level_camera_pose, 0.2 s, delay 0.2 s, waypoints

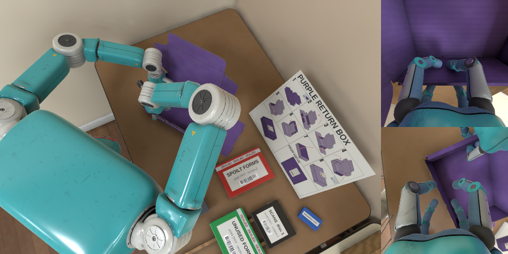R -143 896 396, -5 98 22, 99 8 -12, 44, tips 0 -29 123, 29 0 123, 0 29 123, -29 0 123. L -148 978 534, 0 100 0, 25 0 -97, 12, tips 0 14 118, 15 0 119, 0 -11 118, -11 0 117. Base. Camera 1018, -1 94 33, 100 1 0
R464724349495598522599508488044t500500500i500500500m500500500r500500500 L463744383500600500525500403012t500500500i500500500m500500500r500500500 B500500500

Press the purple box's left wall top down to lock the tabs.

R452729354486598515598516485044t500501500 L463745384501600499525499403000t500490493i480500487m500515489r516500490 B499500499
